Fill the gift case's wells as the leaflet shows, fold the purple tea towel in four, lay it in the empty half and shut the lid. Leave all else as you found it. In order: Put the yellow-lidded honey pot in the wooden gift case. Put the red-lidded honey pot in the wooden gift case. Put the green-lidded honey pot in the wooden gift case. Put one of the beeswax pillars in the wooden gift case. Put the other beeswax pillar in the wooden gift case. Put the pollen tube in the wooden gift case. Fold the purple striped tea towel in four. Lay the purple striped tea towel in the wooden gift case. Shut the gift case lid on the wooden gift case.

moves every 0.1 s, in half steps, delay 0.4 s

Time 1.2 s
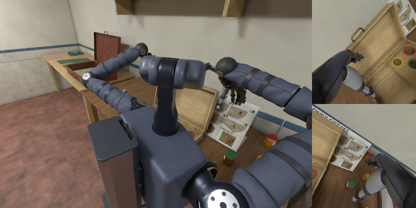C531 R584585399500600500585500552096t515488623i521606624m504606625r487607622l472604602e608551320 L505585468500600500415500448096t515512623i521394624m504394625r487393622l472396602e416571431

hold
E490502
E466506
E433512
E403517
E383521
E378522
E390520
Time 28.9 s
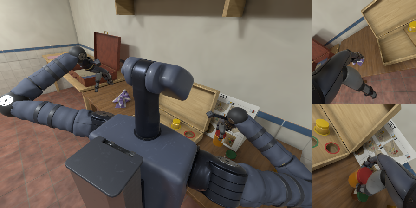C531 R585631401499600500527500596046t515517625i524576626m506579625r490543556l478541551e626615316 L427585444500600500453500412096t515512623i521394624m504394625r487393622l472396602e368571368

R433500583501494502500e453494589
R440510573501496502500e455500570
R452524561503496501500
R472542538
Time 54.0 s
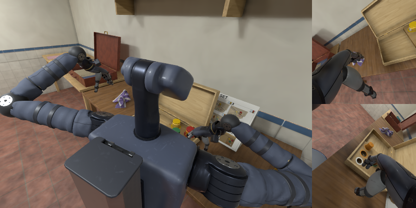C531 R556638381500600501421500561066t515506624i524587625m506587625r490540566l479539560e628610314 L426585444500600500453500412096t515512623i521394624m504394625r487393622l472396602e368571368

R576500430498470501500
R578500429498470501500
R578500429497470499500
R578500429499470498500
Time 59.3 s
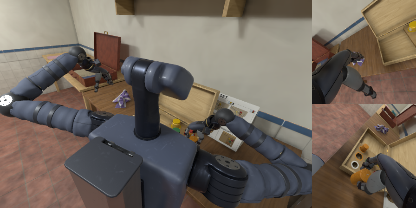C531 R547632389500600499432500573034t515523624i524571625m506573625r490543556l478542551e626610328 L427585444500600500453500412096t515512623i521394624m504394625r487393622l472396602e368571367

R434516560502526499500
R449532546502522499500
R471550529
R489560512503504501500
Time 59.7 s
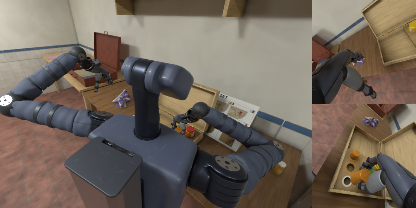C531 R530632405500600499451501587034t515523624i524571625m506573625r490543556l478542551e613611356 L426585444500600500453500412096t515512623i521394624m504394625r487393622l472396602e368571367

R498554501e504524488
R502538499e505514489
R500518500e501510494
hold
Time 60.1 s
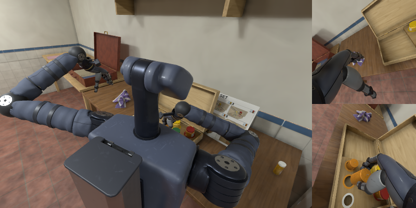C531 R519638415500600499465501594034t515523624i524571625m506573625r490543556l478542551e601614369 L426585444500600500453500412096t515512623i521394624m504394625r487393622l472396602e368571367

Rt501524493i498488497
R502500499
hold
hold
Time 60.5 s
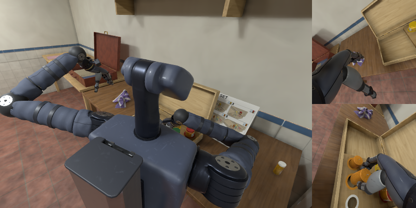C531 R519647416500600500466500594034t515523624i524571625m506573625r490543556l478542551e602618366 L427585444500600500453500412096t515512623i521394624m504394625r487393622l472396602e368571368

R501504494
R503510491
R504518492
R504524495
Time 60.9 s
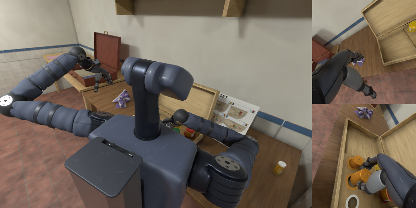C531 R519647416500600501466499594034t515523624i524571625m506573625r490543556l478542551e602618366 L427585444500600500453500412096t515512623i521394624m504394625r487393622l472396602e368571368

R501526497
R500524500
R500522500
R500520500
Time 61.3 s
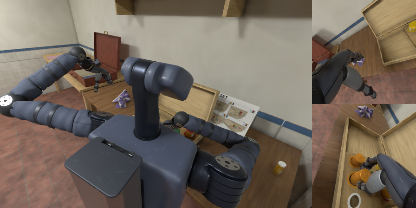C531 R519650414500600501466500594034t515523624i524571625m506573625r490543556l478542551e603620365 L426585444500600500453500412096t515512623i521394624m504394625r487393622l472396602e368571368

R500512500
hold
hold
Rt500519495i499490498m501489497
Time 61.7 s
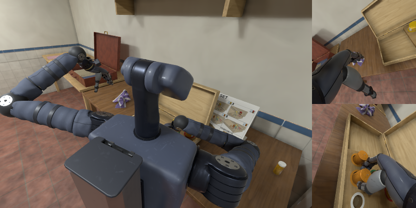C531 R519656414500600500466500594034t515523624i524571625m505573625r490543556l478542551e603623363 L426585444500600500453500412096t515512623i521394624m504394625r487393622l472396602e368571368

Rt500506499i500497499m500496499
Rt500499500i500501500m500501500
Rt500498500i500502500m499502500
Rt500498500i500504500m500503500
Rt500497500i500504500m500504500
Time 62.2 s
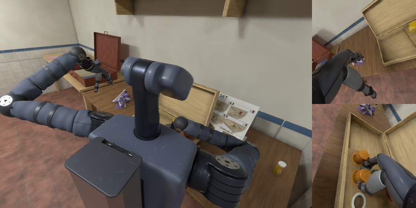C531 R519657414500600500466499594034t515523624i524571625m506573625r490543556l478542551e603624363 L426585444500600500453500412096t515512623i521394624m504394625r487393622l472396602e368571368

Rt500495500i500505500m500504500r500500503l500498504
Ri500502500m501501500r500499503l500499503
Rr500498507l501498506
Rr500499503l501499503
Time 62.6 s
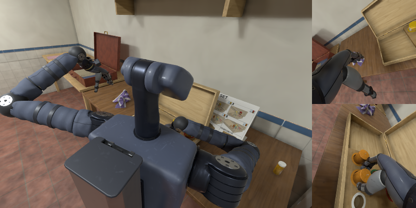C531 R519657414500600501466499594039t515520624i524574625m505576625r490543556l478542551e603624363 L426585444500600500453500412096t515512623i521394624m504394625r487393622l472396602e368571368

Rl500500502
Rr500500502l500500502
R500498500r500500503l501499503
R500480500r500500502
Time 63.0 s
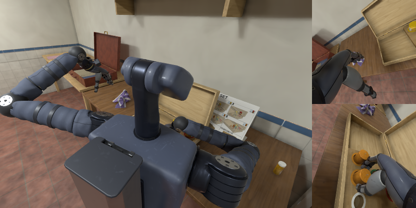C531 R519657414500600501466499594047t515516624i524578625m506578625r490541560l478540554e603624363 L426585444500600500453500412096t515512623i521394624m504394625r487393622l472396602e368571368

R502456499r500500502l500500502
R508432497500498500500
R518422495499496498500t500497500i500504500m500503500
R551438486499494498500r500499501
R581462477498492501500
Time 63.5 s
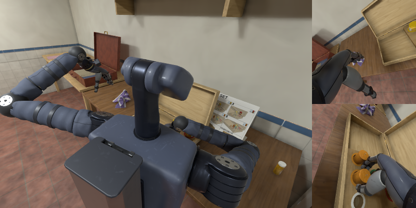C531 R519655414500600501466499594047t515515624i524577625m506578625r490541564l479539559e603623363 L426585444500600500453500412096t515512623i521394624m504394625r487393622l472396602e368571368

R598478474498492501500e571476412
R601488471500492500500
R601492471500492500500
R599494473498492501500
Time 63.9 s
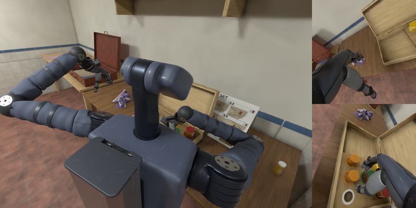C531 R525640413501600500463500593052t515514624i524580625m507580625r490541565l478539560e607615362 L426585444500600500453500412096t515512623i521394624m504394625r487393622l472396602e368571368

R600494474500490500500
R602494473500490500500
R601494471500492500500
R601496471499492498500
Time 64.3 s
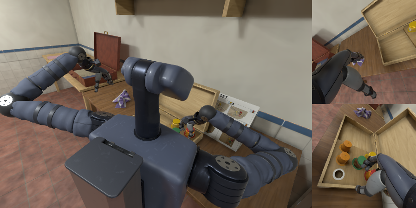C531 R547637407500600500457500591053t514513624i524581625m507581625r490540566l478539560e622611341 L427585444500600500453500412096t515512623i521394624m504394625r487393622l472396602e368571368

R599500473497492499500
R599500473498492501500
R600500470500492500500
R602502469501492497500
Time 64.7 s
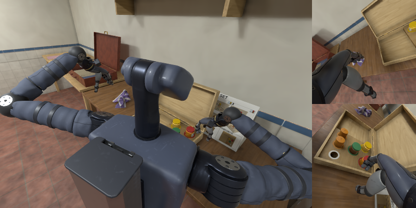C531 R570635401500600501451499587053t514513624i524581625m507581625r490540566l478539560e628607317 L427585444500600500453500412096t515512623i521394624m504394625r487393622l472396602e368571368

R601502471499492498500
R599500473500490500500
R600502470500490500500
R602502469499492498500e498488487
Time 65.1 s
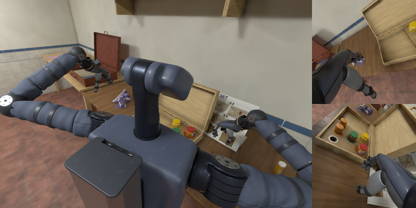C531 R592635394499600500446500584053t514513624i524581625m507581625r490540566l478539560e628603301 L426585444500600500453500412096t515512623i521394624m504394625r487393622l472396602e368571368

R600502470499492498500e501490497
R601500471499492498500
R599502473499492498500
R599502473499492498500
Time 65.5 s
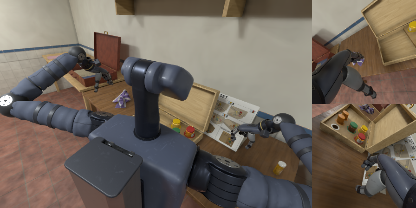C531 R615635388500600500440499580053t514513624i524581625m507581625r490540566l478539560e627601293 L426585444500600500453500412096t515512623i521394624m504394625r487393622l472396602e368571368

R600502470500492500500
R597504472500492500500
R583516476499492498500
R566528483498494497500
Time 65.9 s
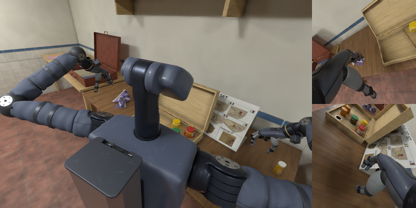C531 R637636381500600500435500576053t514513624i524581625m507581625r490540566l478539560e627600293 L426585444500600500453500412096t515512623i521394624m504394625r487393622l472396602e368571368

R537534490
R514532496
R502518499
hold
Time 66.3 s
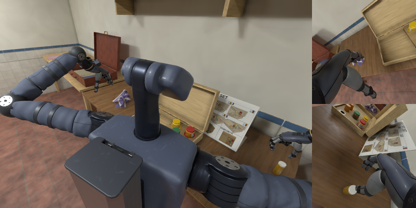C531 R658637375499600500431499572053t514513624i524581625m507581625r490540566l478539560e629602301 L427585444500600500453500412096t515512623i521394624m504394625r487393622l472396602e368571368

R500500500
hold
R500504500t501505500i500496500m500496500
R501518497500498500500t501506500i500495500m500495500
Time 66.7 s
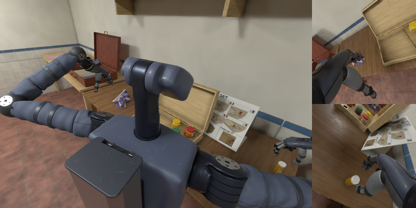C531 R663643374500600500430500571053t514513624i524581625m507581625r490540566l478539560e629604304 L427585444500600500453500412096t515512623i521394624m504394625r487393622l472396602e368571368

R499536496501498502500i500495500m500495500
R501548497t500500499i500499500m500499500e498508497
R502550499t500507499i499496500m500496499r500500499l501500499
R502542499t500502500i500497500m500498500r500501500l501500500
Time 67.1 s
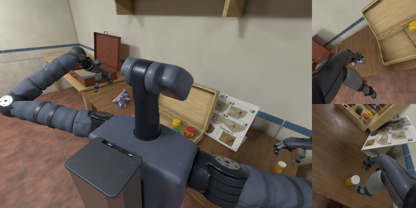C531 R663644374501600500430501571049t515515624i524579625m506579625r490540566l478539560e629604304 L426585444500600500453500412096t515512623i521394624m504394625r487393622l472396602e368571368

R500532500t500507500i499496500m500496499r500500499l500500499
R499516498t500498500i501500500m500500501r500500501l500500501
Rt500498500i500501500l500500501
R500500500i500501500m500501500l501500500
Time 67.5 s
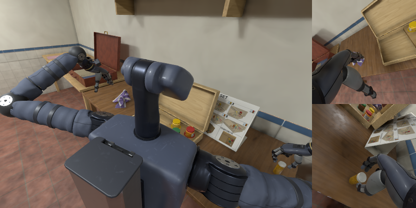C531 R663655373500600500429500571039t515520624i524575625m506574625r490540566l479539560e628606304 L427585444500600500453500412096t515512623i521394624m504394625r487393622l472396602e368571368

Rt500503500i500496500m500495499
Rt500511500i500488500m500488499l500500499
Rm500489500
Rt500502500i500499500m500499500
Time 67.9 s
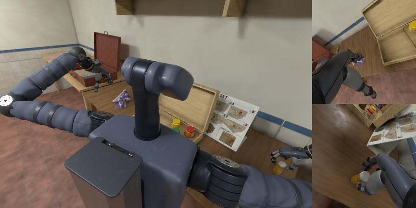C531 R663658373500600500429500571038t515520624i524574625m506574626r490540566l479539560e628607304 L427585444500600500453500412096t515512623i521394624m504394625r487393622l472396602e368571368

Rt501513496i499498498m499496497r500500498l500500499
Rt502525491i498492496m499490494r500500497l501500497
R500496500t503529489i498487496m499485494
R500476500t501523492i499489497m500486495r500500497l501501497
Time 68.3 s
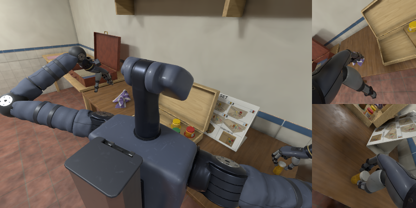C531 R663658373500600500429500571024t515526625i524564626m507566626r490540566l479539559e628607304 L426585444500600500453500412096t515512623i521394624m504394625r487393622l472396602e368571368

R500454500t500517495i499491498m500488496r500500497
R498428501r500500497l500500498
R496408501t500518494r500500497l500500498
R480406506500502500500i499492498l500500498
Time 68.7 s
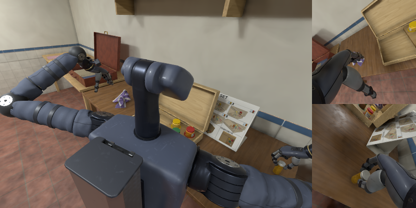C531 R663657373500600500429500571021t516530623i523565624m506567625r490540563l479539557e628607304 L427585444500600500453500412096t515512623i521394624m504394625r487393622l472396602e368571368

R457416514500506500500t501519494r500501497l500501498
R428448521500510500500e498480461
R405480527500512500500
R395496529499514503500t501522493i498491497m500487495r499501499l500501499
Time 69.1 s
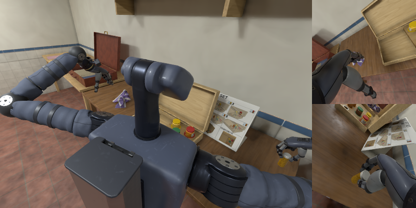C531 R663640373500600500430500571022t516529624i523564625m506567625r490540560l479540554e629603304 L427585444500600500453500412096t515512623i521394624m504394625r487393622l472396602e368571368

R394500532499514503500t501525491i498489496m500485494
R395502534501514502500t502528489i498488495m499484493r500501499l500501499
R397502532501514502500i498488496r500501499
R396500531501514502500
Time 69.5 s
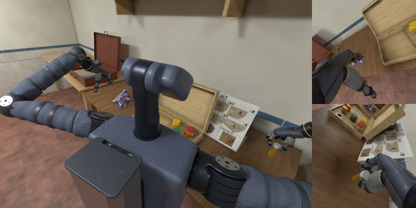C531 R645631378501600500435501576022t516529624i524564625m506567625r490541558l479541552e628599296 L426585444500600500453500412096t515512623i521394624m504394625r487393622l472396602e368571368

R396500531501514502500r500501499
R396500531501514502500
R397498532500514500500t501524491i499489496m501485494e507502532
R397498532500514500500t500518495i499492498m501488496e507508543
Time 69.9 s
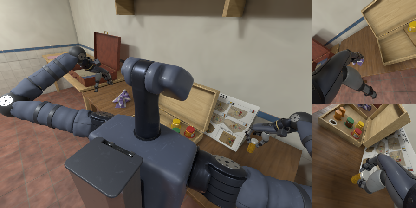C531 R622631385500600499444501583021t515529623i523564624m505566625r490542556l478542551e627599291 L426585444500600500453500412096t515512623i521394624m504394625r487393622l472396602e368571368

R394500532501514502500e506516556
R395500529501514502500t500520493m500487495e506516563
R396498528500514500500t501524491i499491497m500486494
R395500526500514500500t501527490i499489497m499485494
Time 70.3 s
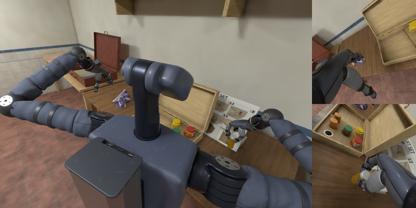C531 R599631392500600499453501589021t515529623i523564624m506567625r490543556l478542551e628600296 L427585444500600500453500412096t515512623i521394624m504394625r487393622l472396602e368571368

R393500523501514502500t502528489i498488496m499484493
R393498516501514502500i498489496
R392498511500514500500
R393500509500516500500
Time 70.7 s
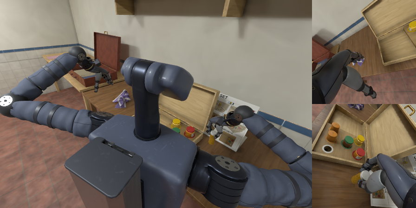C531 R575631399500600500463500593021t515529624i524563625m507567625r490543556l478542551e629603311 L427585444500600500453500412096t515512623i521394624m504394625r487393622l472396602e368571368

R395502507500514500500
R406512507500512500500e447500605
R422526506500510500500
R453546502500506500500t502526490
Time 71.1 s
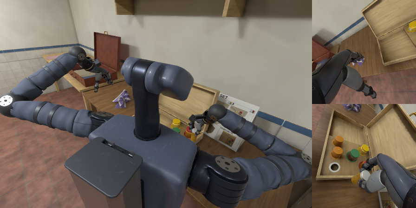C531 R551631402500600500473500596021t515529624i523563625m506567625r490543556l478542551e625606334 L427585444500600500453500412096t515512623i521394624m504394625r487393622l472396602e368571368

R483560499t501523492i499491497m500486494
R497554499t500517494i499494498m500488495
R502538499
R502520499
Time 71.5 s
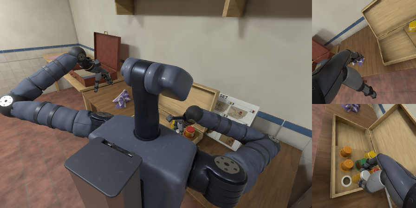C531 R532635403500600500482500598021t515529624i524563625m506567625r490543556l478542551e613607357 L426585444500600500453500412096t515512623i521394624m504394625r487393622l472396602e368572368

Rt501519494
hold
hold
R501506497
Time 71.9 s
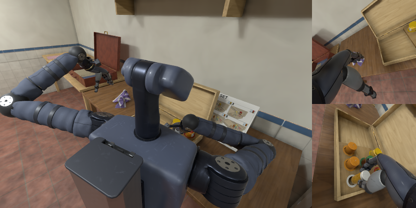C531 R531645403500600500482500598022t515528624i524563624m507566625r490543556l478542551e612615357 L427585444500600500453500412096t515512623i521394624m504394625r487393622l472396602e368572368

R499514496
R498520497
R499524498
R500524500
R500522500
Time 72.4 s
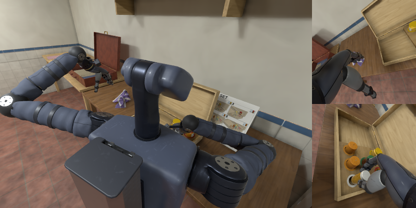C531 R531646403500600500482500598022t515528624i524563624m507566625r490543556l478542551e612616356 L427585444500600500453500412096t515512623i521394624m504394625r487393622l472396602e368572368

R500522500
R502518499
R502510499
hold
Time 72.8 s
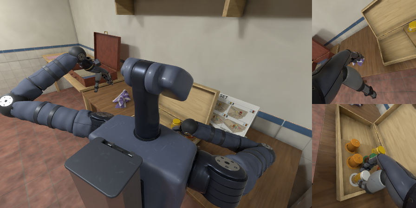C531 R531651403500600500482500598022t515528624i524563624m507566625r490543556l478542551e612619355 L426585444500600500453500412096t515512623i521394624m504394625r487393622l472396602e368572368

hold
hold
R500500500t501510498i499497499m500494498
Rt499500500i500499500m500499500
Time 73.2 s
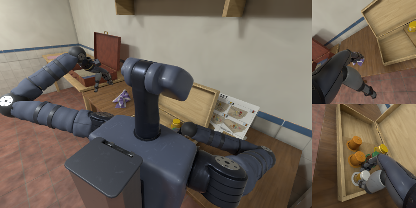C531 R531655403500600500482500598022t515528624i524563624m507566625r490543556l478542551e612621353 L426585444500600500453500412096t515512623i521394624m504394625r487393622l472396602e368572368

Rt500499500i500502500m500502500
Rt500498500i500503500m500503500
Rt500497500i500504500m500504500
Ri500503500
Rm500501500
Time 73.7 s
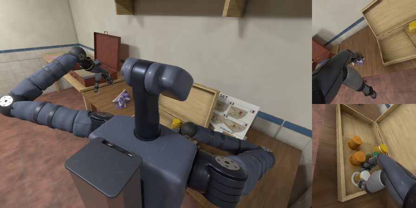C531 R531655403500600500482500598023t515527624i524563625m507567625r490543556l478542551e612621353 L426585444500600500453500412096t515512623i521394624m504394625r487393622l472396602e368572368

Ri500502500r500499502l500499501
Rt501499500i500502501r500499504l501498503
Ri500503501l501497504
R500490500m500501500r500499506l500499505
